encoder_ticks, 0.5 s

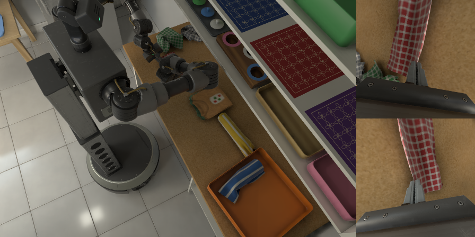R joints 81 9 -118 115 -61 -48 102, 451 -47 878, 44 18 -88, 90 -7 43, 2. L joints 80 27 -118 119 -44 -46 70, 462 122 877, 41 -24 -88, -90 6 -43, 2. Torso joints 821. Base. Camera -63 -752 2175, 27 35 -90, 82 -57 2
2971,2146,703,3353,1358,1502,3213,2,2960,2357,703,3401,1545,1529,2846,2,821,0,0,2048

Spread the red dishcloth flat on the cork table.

2942,2085,664,3393,1277,1434,3360,0,2922,2353,674,3456,1554,1433,2868,0,821,0,0,2048
